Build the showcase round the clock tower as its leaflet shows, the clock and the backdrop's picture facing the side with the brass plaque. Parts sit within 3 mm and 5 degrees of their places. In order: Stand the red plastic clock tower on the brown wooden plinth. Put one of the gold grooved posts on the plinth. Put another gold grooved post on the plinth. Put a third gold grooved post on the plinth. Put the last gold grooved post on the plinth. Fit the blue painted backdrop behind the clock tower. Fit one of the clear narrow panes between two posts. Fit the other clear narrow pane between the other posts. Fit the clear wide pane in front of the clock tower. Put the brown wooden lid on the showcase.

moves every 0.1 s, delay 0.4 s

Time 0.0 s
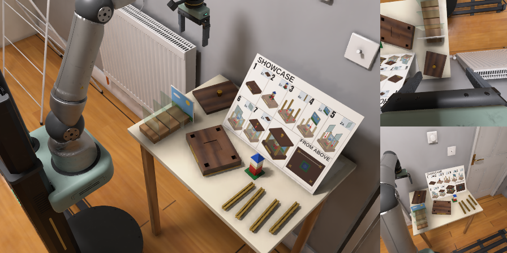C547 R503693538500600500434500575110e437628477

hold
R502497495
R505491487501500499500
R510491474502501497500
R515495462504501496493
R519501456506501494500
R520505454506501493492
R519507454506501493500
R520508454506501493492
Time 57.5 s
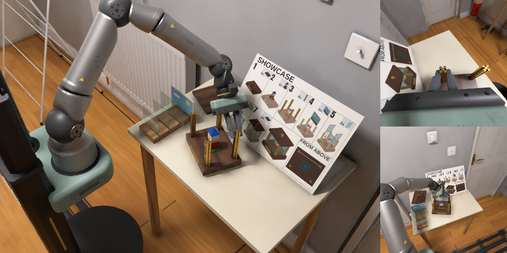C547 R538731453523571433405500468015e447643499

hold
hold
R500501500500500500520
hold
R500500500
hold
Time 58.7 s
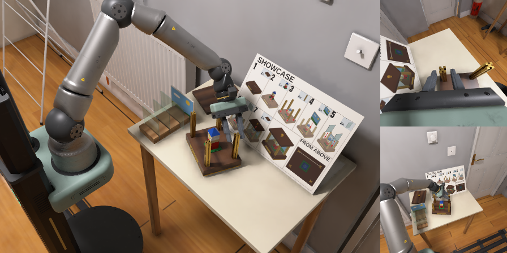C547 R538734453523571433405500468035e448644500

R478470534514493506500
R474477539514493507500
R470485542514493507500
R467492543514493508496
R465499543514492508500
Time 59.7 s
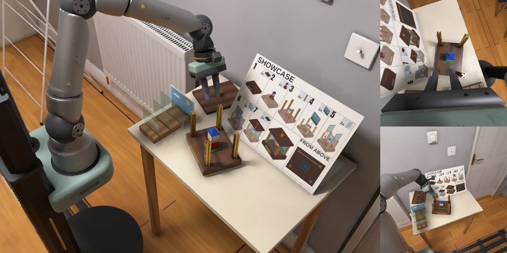C547 R517713484519593467414500449028e426625479

R473524529510494508500e501502507
R481524521507496506500
R489519511504498504500
R496512504
R499506501
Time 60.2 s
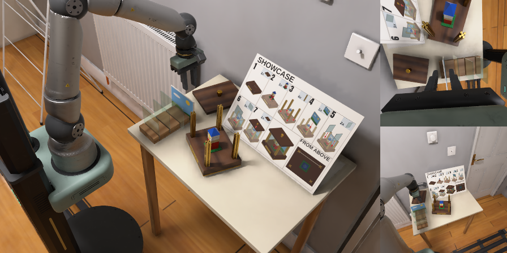C547 R498722506506600493422500437028e422623475

hold
hold
hold
hold
R500509500
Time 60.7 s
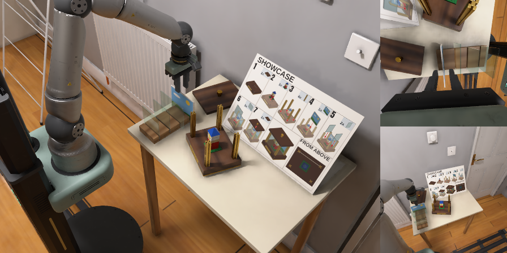C547 R493730512500600500425500434028e424624478

R501518500501500500500
R501522500
R500520500
R500515501
R501509500
R500504499
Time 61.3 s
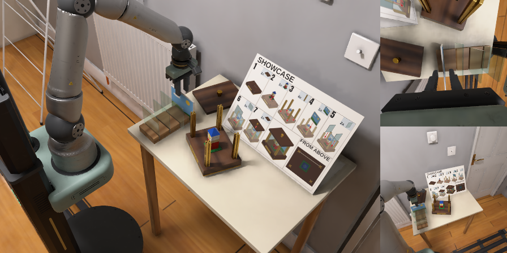C547 R493736512500600500425500434028e425625480

hold
hold
R500500500500500500473
hold
hold
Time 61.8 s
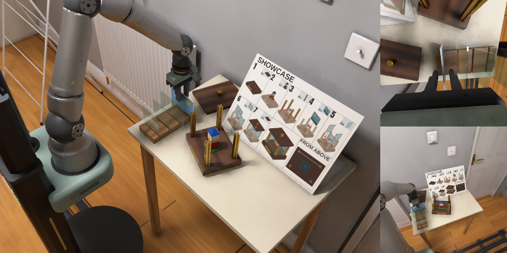C547 R493741512500600501425500434028e428627483

hold
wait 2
R500489500
R501476499
R504464496500502500500
R508458491500505500500
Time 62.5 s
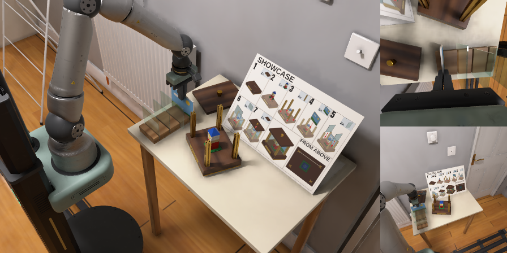C547 R493741512500600501425500434002e428627483

R514457484500507500500
R520460478500508500500
R526464473500508501500
R528467471500508501500
R529472469499508500500
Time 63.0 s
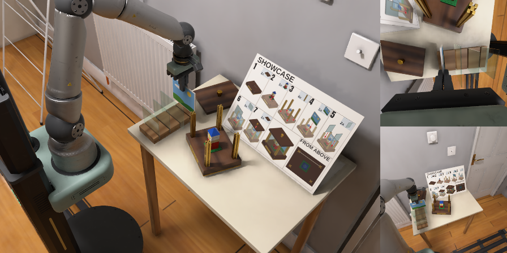C547 R495727510500600501422501437002e424624476

R530475467499508500500
R532478466500508500500e515505505
R533482465500508500500e519507507
R534486464500508500500e523509505
R533491464500508499500e526510504
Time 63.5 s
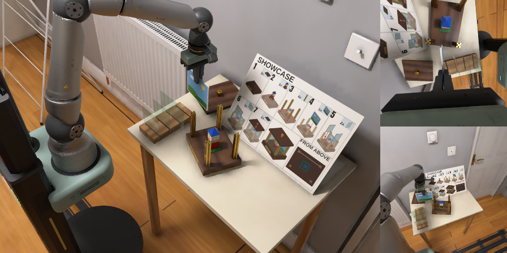C547 R508708495500600500414500450002e425623471

R528500470500506499500
R521508478500504500500
R512511487
R504510496
hold
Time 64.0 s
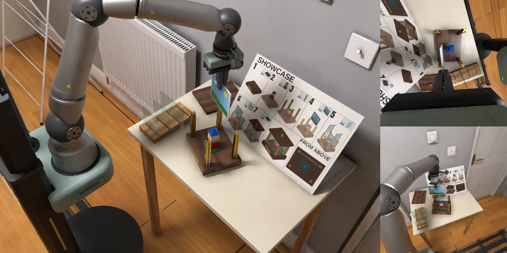C547 R526698476500600501407500464002e437627474

R500502501
hold
hold
hold
R500504499499500500500
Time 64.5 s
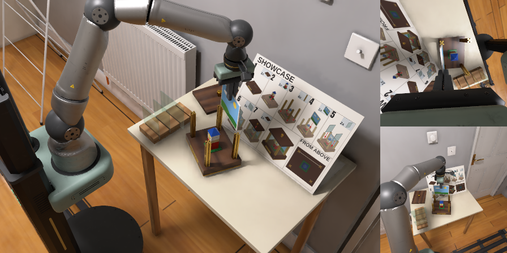C547 R532703469500600501406500467002e443630474

R500508499
R500510500
R500508500
R500504500
R500501500
hold
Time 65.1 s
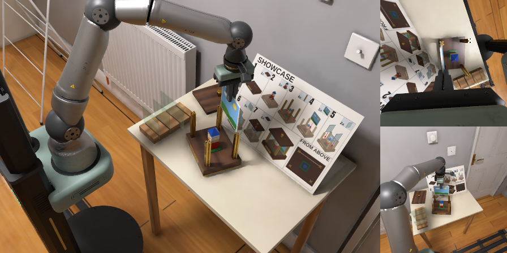C547 R532705469500600500406499467002e443630475

hold
R500511500
R500523500
R500531500
R500532500
R500533500
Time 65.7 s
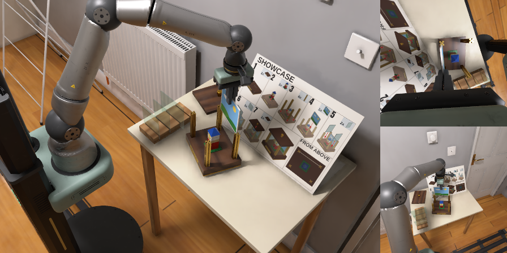C547 R532707469500600500406500467002e444631475

R500533500
R500530499
R500524499e509508507
R500517500
R500511500
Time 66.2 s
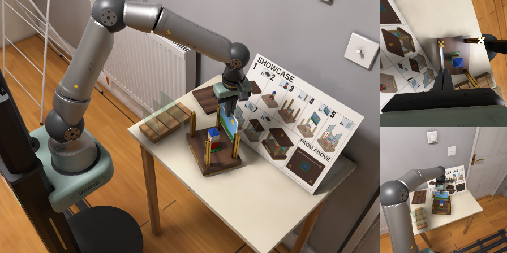C547 R532723469499600500406499467002e448633477

R500505500
hold
hold
R500501500500501500524
hold
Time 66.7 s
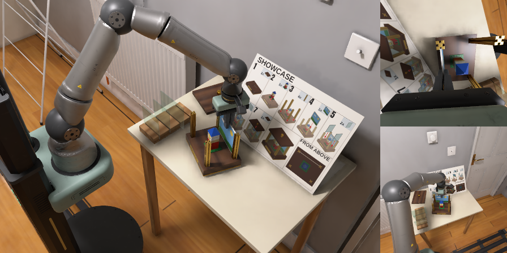C547 R532735469500600500406500467002e452636479

R500500500
hold
hold
hold
hold
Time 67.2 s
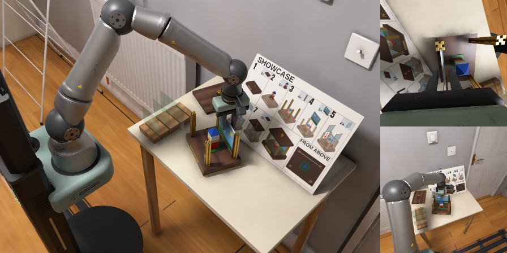C547 R532735469499600500405499468026e452637479

R500487500
R499473501500499500500
R492461503500497500500
R485457507500494500500
R473462512500493500500
R463473517500492501500
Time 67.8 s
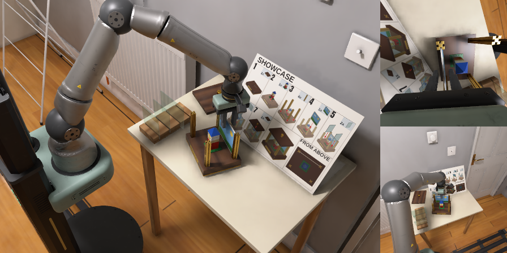C547 R532731469500600500405500468026e451636479

R456485520500492501500
R453494521500492500500
R453502521500492500500
R453507520500492500500
R454512521500492501500
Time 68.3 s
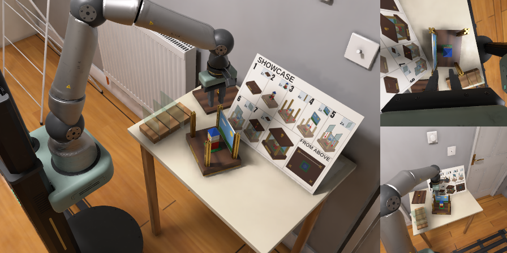C547 R519712476500600500410500456026e435626473

R454516520500493501500
R457521520500493500500
R459523518500492500500
R467524515500494501500
R477523511500496501500
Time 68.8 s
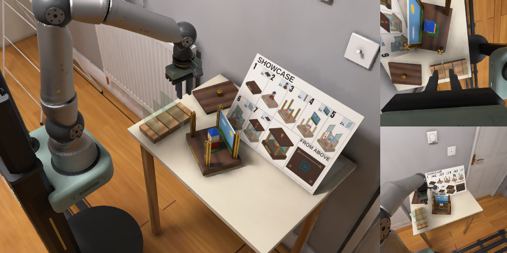C547 R493716487500600500418500443026e416620461

R487518506500497500500
R494512502
hold
hold
R500500500
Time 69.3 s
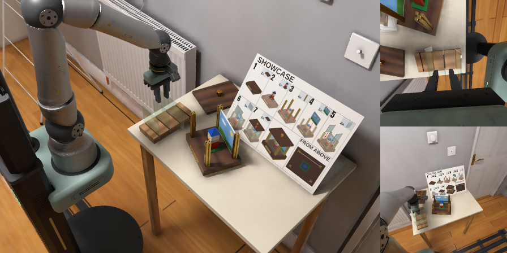C547 R475728496500600499424500435026e411619457

hold
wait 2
R500509500
R500519500501501500500
R500522500
R500519500500500500500
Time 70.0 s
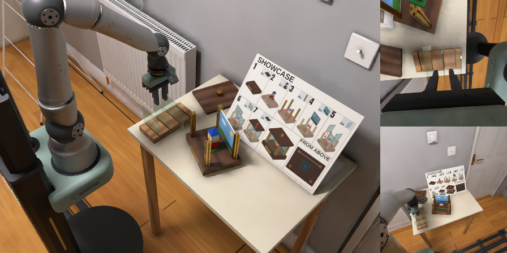C547 R474730496500600500425500434026e411619458

R500515500
R500509500
R500504500
hold
hold
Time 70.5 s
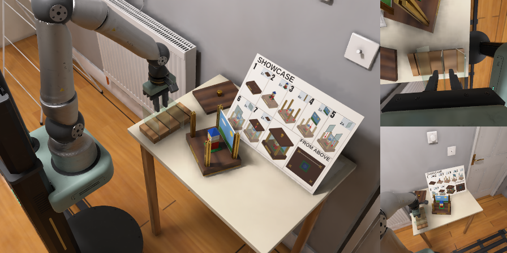C547 R474740496500600500424500435026e415620463

R500500500500500500474
hold
hold
hold
hold
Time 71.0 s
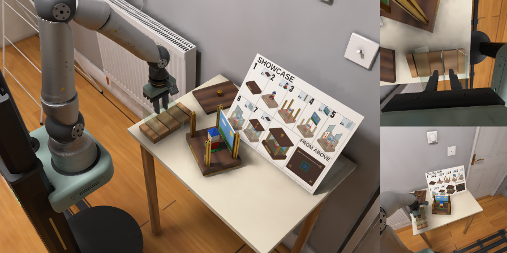C547 R474742496500600500424500435026e416620465

hold
R500487500
R501475500500501500500
R502468498500507500500
R504467496500513500500
R506469494500517500500
R509474493500519500500
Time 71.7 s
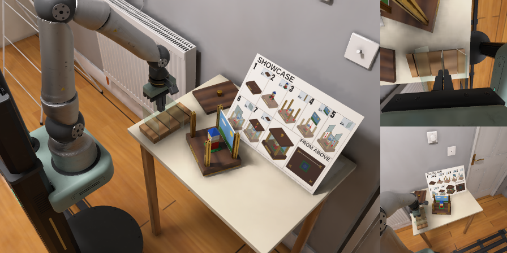C547 R474739496500600500424500434002e415620464

R511477491500519501500
R512477489500518501500
R513479488500518500500
R515481487500519500500
R516482486500519500500
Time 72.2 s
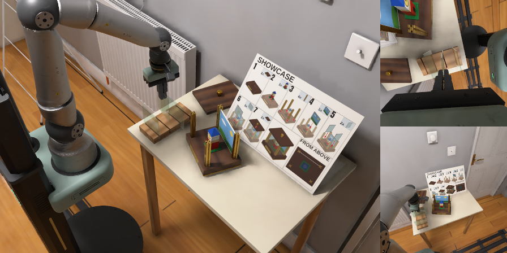C547 R477723494500600500411500455002e409619454

R517484485499519500500
R517485484499519500500
R518486484500518500500
R518487484500518500500
R519488484500519500500
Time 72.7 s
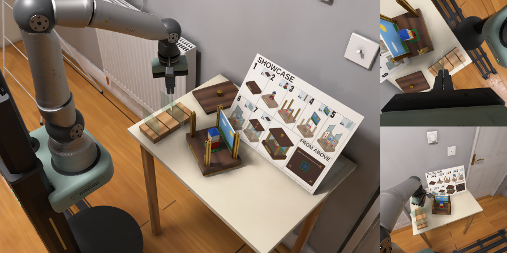C547 R485711487500600501401500490002e408619452

R519489483500519500500
R520491482500519500500
R520492482500519500500
R520492483500518500500
R520493483500518500500
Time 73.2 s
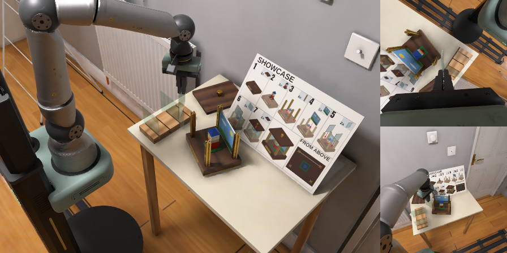C547 R495704478500600500403500526002e411619454

R521494482499519500500
R521495481500519500500e516504514
R520496482500518500500
R521497483500518499500
R521499481500519499500
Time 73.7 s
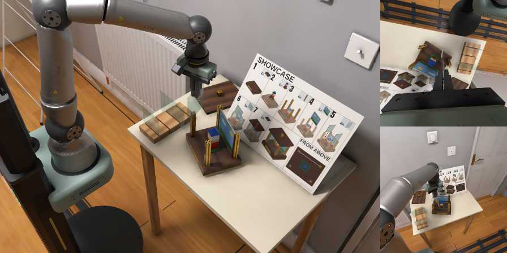C547 R505699468499600501419499558002e418620459

R521501481500519500500
R520503482500518500500
R519508483500515500500
R517512484500512500500
R511512490
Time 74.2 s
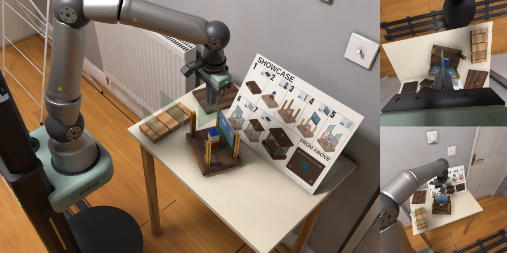C547 R517697457500600501445499583002e428623465

R503510496500502500500
R500506500
hold
hold
hold
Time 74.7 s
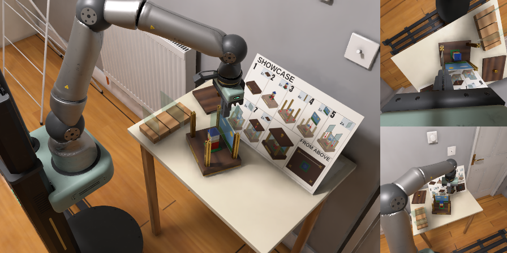C547 R526702449500600501467499594002e439627469

hold
R500504500499500500500
R500508500
R500509500
R500507500
R500504500
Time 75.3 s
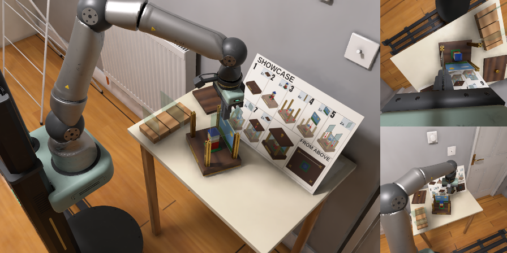C547 R526703449500600501467499594002e440628469

hold
R500500500
hold
R500502500
R500511500
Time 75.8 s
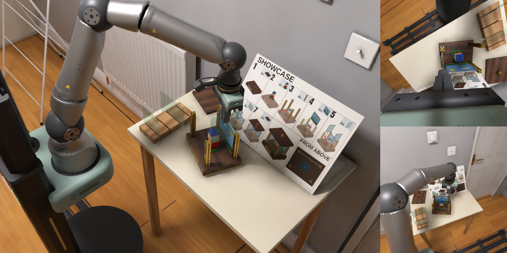C547 R526707449500600500467500594002e441628470

R500522500
R500529500
R500533500
R500534500500500499500e511507508
R500533500
R500529500
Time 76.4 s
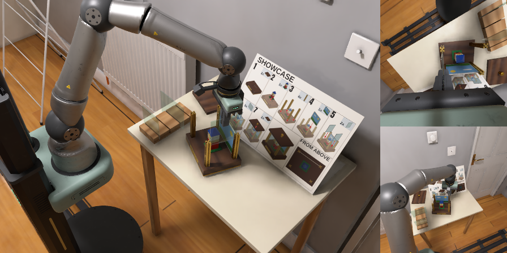C547 R526712449500600500467500595002e442629471

R500524499
R500517500
R500511500
R500505500
hold
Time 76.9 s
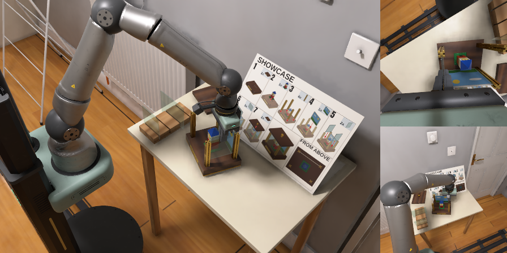C547 R526730449500600500467500595002e448633474

hold
R500501500500500500524
hold
hold
R500499500
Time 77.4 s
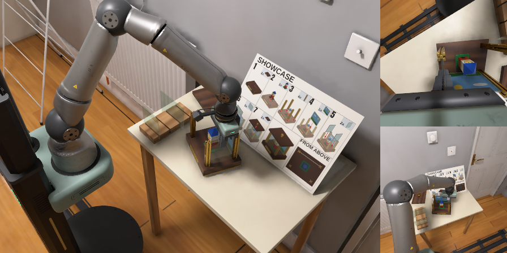C547 R526735449500600500467500594002e450634474

hold
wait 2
R500487500
R499473501500501500500
R494464504500507500500
R488461508500513500500
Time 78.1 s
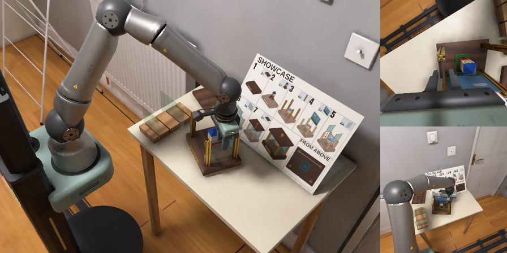C547 R526735449500600500467500594026e450634474

R479465513500517500500
R472474517500518501500
R467483520500518501500
R465489521500518500500
R463495522500518500500
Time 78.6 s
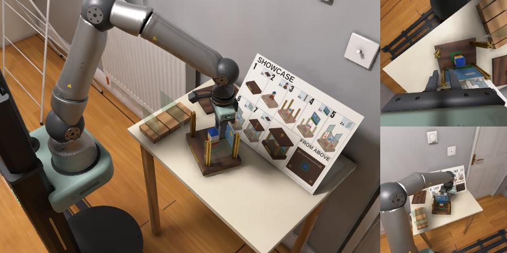C547 R522719451501600500481500598026e442629473

R463500523500519501500
R463503523500519501500
R463505523501518500500
R464508523501518500500
R464510522500519501500
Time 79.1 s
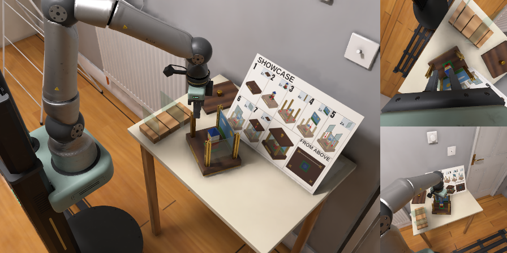C547 R504712463501600500515500599026e421621464

R465513522500519501500
R465514521500518500500
R467517521500518500500
R468520520501518501500
R473521516501515501500
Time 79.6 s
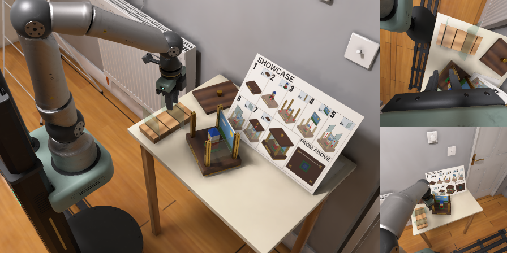C547 R484716476500600500549500587026e408619447

R479520512500511500500
R488516508500506500500
R495511504
R499505501
hold
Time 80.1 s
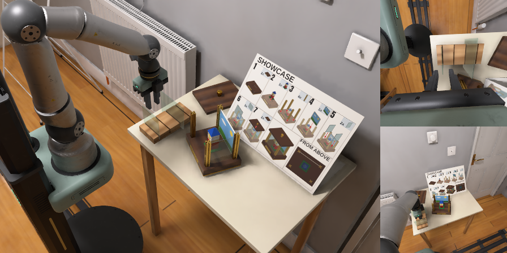C547 R467726486500600500573500568026e404619442

hold
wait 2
R500510500
R500519500
R500522500
R500520499
